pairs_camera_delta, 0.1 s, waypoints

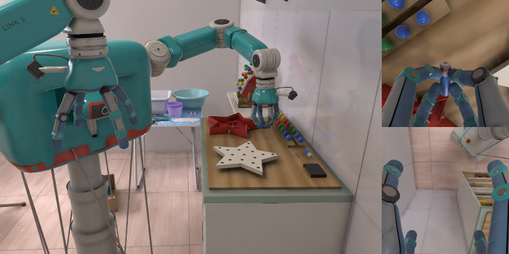R -158 6 524, 2 93 36, 69 -27 67, 126, tips 0 -73 123, 72 0 123, 0 72 123, -72 0 123. L 249 -10 1026, 7 94 33, 22 31 -92, 15, tips 0 13 122, 15 0 122, 0 -15 122, -15 0 122. Base. Camera 436, -2 -93 -36

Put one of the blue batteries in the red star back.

R: position x=+1 y=+1 z=-1 rotation rx=+0.0 ry=-0.4 rz=-0.2 | L: position x=-20 y=-10 z=+26 rotation rx=-0.9 ry=-29.1 rz=-12.8 grip=-14 thumb thumb_x=+0 thumb_y=-7 thumb_z=-4 index index_x=-13 index_y=+0 index_z=-7 middle middle_x=+0 middle_y=+13 middle_z=-7 ring ring_x=+13 ring_y=+0 ring_z=-7 | base forward=+0 left=+0 turn_left=+0.1
